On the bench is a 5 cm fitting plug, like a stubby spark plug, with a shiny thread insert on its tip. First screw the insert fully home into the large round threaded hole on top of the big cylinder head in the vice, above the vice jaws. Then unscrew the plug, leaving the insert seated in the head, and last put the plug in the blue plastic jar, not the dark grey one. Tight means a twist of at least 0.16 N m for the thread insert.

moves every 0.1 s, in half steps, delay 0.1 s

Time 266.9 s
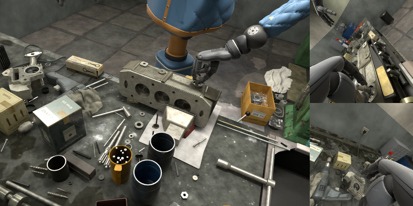C543 R437571447500600500413500450096t517487622i529606623m506607625r482607621e440507535 L547617410478595478595516475002t516466623i525440625m506455563r486457556e632520424

hold
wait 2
L501498504498504501500t503488496i499516494
L501498504498506501500t501495499i499507498
L501498502498510501500t500501500i500499500
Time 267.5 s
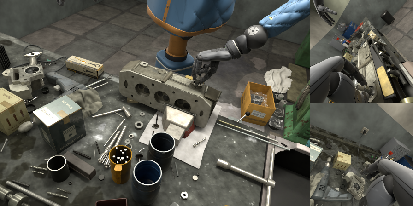C543 R437571447500600500413500450096t517487622i529606623m506607625r482607621e440507535 L547617410478595479596516476002t517466623i525440625m506455563r486457556e632520424

L501498502498514501500i500499500
L501498504498522501500t500502500i500499500
L499498504498534501500t500503500i500499500
L499498503498564501500i500499499
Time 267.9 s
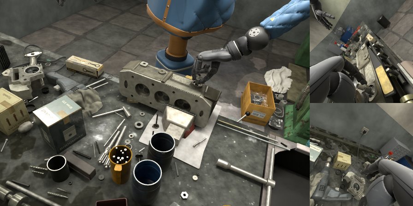C543 R437571447500600500413500450096t517487622i529606623m506607625r482607621e440507535 L547617409476595480593517467005t516467623i525437626m506455563r486457556e631519423

L498498501500590500500i500499499
L498498501500600500500e441520438
L497498503500602500500
L499496503499602498500
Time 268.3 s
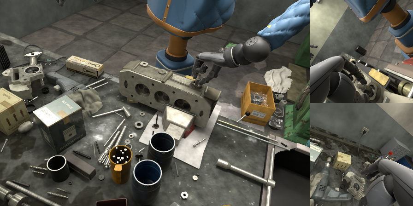C543 R437571447500600500413500450096t517487622i529606623m506607625r482607621e440507535 L546617409468595497557517420008t516470623i525436625m506455563r486457556e621521412

L499498503499602498500
L497498503500602500500
L495498504500604500500t500501500i500499500m500501504r500501503
L496498506499604498500m500501507r500501505
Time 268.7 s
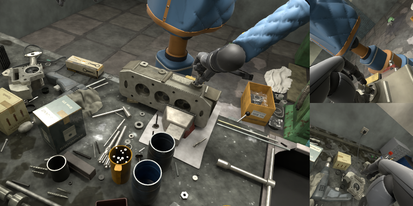C543 R437571447500600500413500450096t517487622i529606623m506607625r482607621e439507535 L546617410475595520485517403008t516470623i525436625m506455563r486457556e605528400

L497498505497602499500m500501507r500501505
L497496505498602501500t500501501m500500505r500501505e423522477
L496496508500602500500m500500504r500501505
L498496507499604498500t501501501m500500503
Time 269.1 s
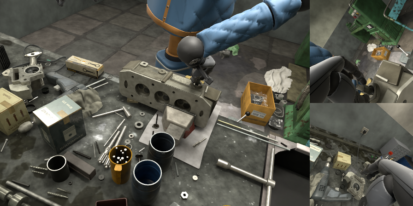C543 R437571447500600500413500450096t517487622i529606623m506607625r482607621e439507535 L546617410496595532420516442009t516471623i525435625m506456571r487459562e588535394

L498498507497602499500m500500503r500500503
L498498507498600501500
L501498508500602500500r500500501e461510496
L501498508500602500500e463498496
